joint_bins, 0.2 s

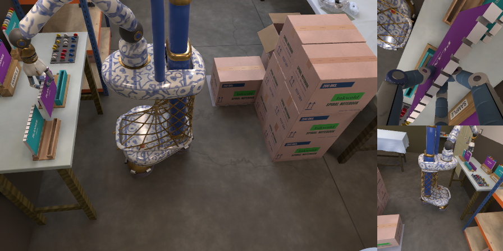R joints -38 24 -13 104 7 53 21, 460 201 946, 0 0 -100, 100 1 0, 5, tips 0 -15 145, 5 7 142, -5 7 142. Torso joints 513. Base. Camera -19 1178 1915, -12 -58 -80, -99 12 6

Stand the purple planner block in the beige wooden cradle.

148 130 126 126 130 131 105 42 128 128 128 128 128 128 128 128 128 128 128 128 128
